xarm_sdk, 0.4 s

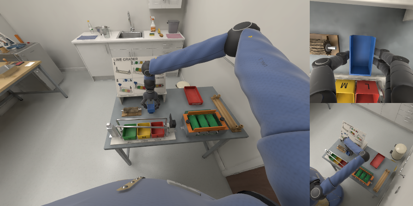R 697 97 71, 0 0 -100, 19 -98 0, 55, tips 0 -40 176, 15 38 178, -15 38 178. Base. Head 6 48. Camera 137 5 744, 67 7 -74, 10 -100 0
arm.set_servo_cartesian([696.9, 96.8, 71.4, -180.0, -0.3, 10.8])
arm.set_gripper_position(308)
arm.move_thumb(0.0, -39.7, 176.3)
arm.move_index(15.2, 38.1, 177.9)
arm.move_middle(-15.2, 38.0, 178.1)
base.move(0.0, 0.0, 0.0)
head.move(5.7, 47.5)

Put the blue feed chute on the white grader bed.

arm.set_servo_cartesian([696.3, 97.2, 77.1, -180.2, -0.2, 10.5])
arm.set_gripper_position(209)
arm.move_thumb(0.0, -18.2, 170.5)
arm.move_index(15.2, 22.2, 173.7)
arm.move_middle(-15.2, 22.2, 174.0)
head.move(5.6, 47.5)
